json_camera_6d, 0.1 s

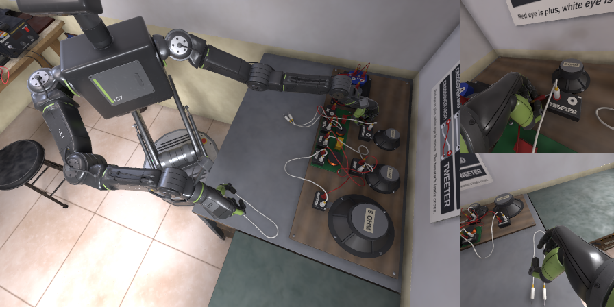R 26 132 705, 54 -7 84, 55 78 -29, 11, tips 18 28 107, 18 65 107, 7 44 74, -10 40 66, -22 39 59. L 539 -119 915, 26 74 62, -93 36 -2, 0, tips 19 -35 104, 19 -56 107, 7 -43 71, -9 -40 63, -21 -40 57. Base. Camera 807, -9 -46 -88
{"right": {"position": [0.026, 0.132, 0.705], "rotation": [0.636, -0.621, -0.458, 0.553, 0.781, -0.291], "gripper": 0.011, "thumb": [0.018, 0.028, 0.107], "index": [0.018, 0.065, 0.107], "middle": [0.007, 0.044, 0.074], "ring": [-0.010, 0.040, 0.066], "little": [-0.022, 0.039, 0.059]}, "left": {"position": [0.539, -0.119, 0.915], "rotation": [0.239, 0.575, -0.783, -0.934, 0.356, -0.024], "gripper": 0.000, "thumb": [0.019, -0.035, 0.104], "index": [0.019, -0.056, 0.107], "middle": [0.007, -0.043, 0.071], "ring": [-0.009, -0.040, 0.063], "little": [-0.021, -0.040, 0.057]}, "base": [0.000, 0.000, 0.000]}

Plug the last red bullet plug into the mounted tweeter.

{"right": {"position": [0.027, 0.132, 0.705], "rotation": [0.636, -0.621, -0.458, 0.553, 0.781, -0.291], "gripper": 0.011, "thumb": [0.017, 0.028, 0.107], "index": [0.018, 0.065, 0.107], "middle": [0.007, 0.044, 0.073], "ring": [-0.010, 0.040, 0.066], "little": [-0.021, 0.039, 0.059]}, "left": {"position": [0.538, -0.121, 0.914], "rotation": [0.240, 0.577, -0.781, -0.934, 0.356, -0.024], "gripper": 0.001, "thumb": [0.018, -0.041, 0.102], "index": [0.020, -0.050, 0.104], "middle": [0.007, -0.043, 0.068], "ring": [-0.009, -0.040, 0.061], "little": [-0.020, -0.040, 0.055]}, "base": [0.000, 0.000, 0.000]}
